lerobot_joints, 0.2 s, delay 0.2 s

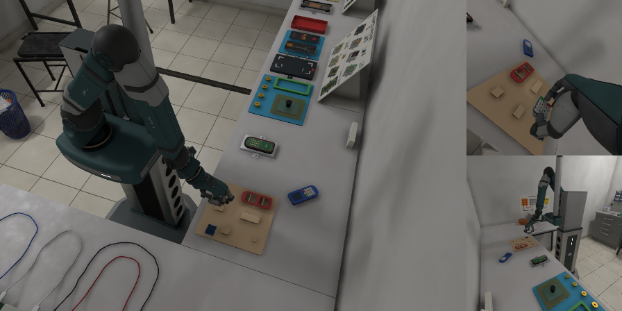R joints -92 30 139 -28 -5, 35 419 869, 5 2 -100, -10 99 1, 20, tips 17 22 107, 17 70 108, 6 44 66. Torso joints 661. Base. Camera 530 680 1863, -56 -23 -80, -40 92 1
{"j1.pos": -91.7, "j2.pos": 30.3, "j3.pos": 139.4, "j4.pos": -27.5, "j5.pos": -5.0, "grip.pos": 21, "thumb_x.pos": 17.1, "thumb_y.pos": 21.9, "thumb_z.pos": 106.8, "index_x.pos": 16.8, "index_y.pos": 70.1, "index_z.pos": 108.1, "middle_x.pos": 6.4, "middle_y.pos": 44.4, "middle_z.pos": 66.4, "t1.pos": 661.2, "forward.pos": 0.0, "left.pos": 0.0, "turn_left.pos": 0.0}

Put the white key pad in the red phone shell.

{"j1.pos": -92.0, "j2.pos": 30.3, "j3.pos": 139.4, "j4.pos": -27.5, "j5.pos": -4.9, "grip.pos": 17, "thumb_x.pos": 16.8, "thumb_y.pos": 23.8, "thumb_z.pos": 105.7, "index_x.pos": 17.1, "index_y.pos": 66.0, "index_z.pos": 106.8, "middle_x.pos": 6.4, "middle_y.pos": 44.0, "middle_z.pos": 66.5, "t1.pos": 661.3, "forward.pos": -8.0, "left.pos": 0.0, "turn_left.pos": -0.1}
